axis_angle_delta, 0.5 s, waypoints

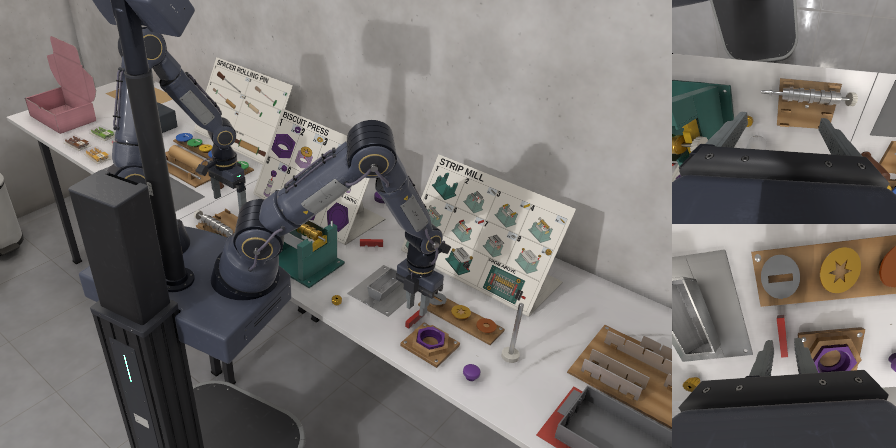R 278 -511 50, 0 0 -100, -21 -98 0, 29. L 341 124 130, 0 0 -100, 21 98 0, 104. Base. Camera -879 -945 1148, 71 41 -57, 50 -87 0

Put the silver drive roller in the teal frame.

right rotation: -0.24 0.09 0.97 0.6
left position: -0.5 5.7 -5.9; rotation: 0.35 -0.86 -0.38 0.5
base: 0.0 0.0 0.0
